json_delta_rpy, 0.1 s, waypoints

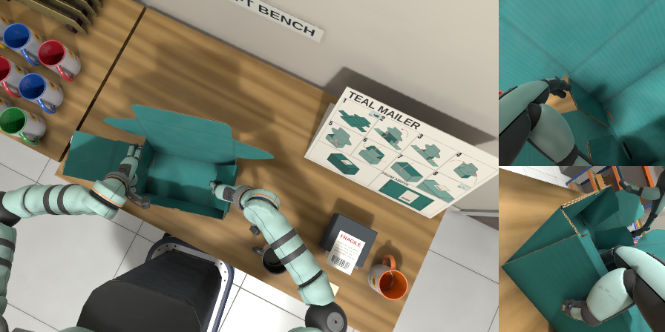R 500 -99 69, 26 6 -96, -11 99 3, 31, tips 14 22 104, 18 65 105, 3 65 104. L 462 141 120, -12 -4 -99, -95 -29 12, 81, tips 13 31 89, 18 -111 89, 3 -110 91. Base. Camera 478 -181 1090, 10 4 -99, 31 -95 -1

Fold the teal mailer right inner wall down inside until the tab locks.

{"right": {"position": {"x": 1.9, "y": 0.6, "z": -0.3}, "rotation": {"roll": -0.2, "pitch": 0.1, "yaw": 0.0}, "grip": 0.20, "thumb": {"thumb_x": 2.4, "thumb_y": 31.7, "thumb_z": -13.9}, "index": {"index_x": -0.3, "index_y": -24.1, "index_z": -6.1}, "middle": {"middle_x": 0.8, "middle_y": -13.3, "middle_z": -3.2}}, "left": {"position": {"x": 0.7, "y": -0.8, "z": -0.3}, "rotation": {"roll": 0.2, "pitch": 0.2, "yaw": 0.2}, "thumb": {"thumb_x": 0.0, "thumb_y": 0.2, "thumb_z": -0.2}, "index": {"index_x": 0.0, "index_y": 0.4, "index_z": 0.7}, "middle": {"middle_x": 0.1, "middle_y": 0.8, "middle_z": 0.5}}, "base": {"forward": -0.1, "left": -0.2, "turn_left": 0.0}}
